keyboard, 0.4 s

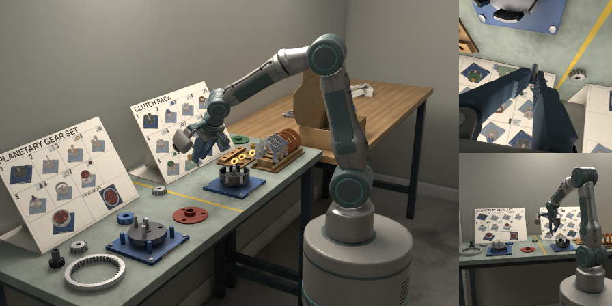R -130 735 1841, -35 87 34, -68 2 -74, 10. Base. Camera 838, -1 36 93, 100 2 0

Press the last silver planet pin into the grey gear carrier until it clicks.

> a30 f1 s91 q14 x10
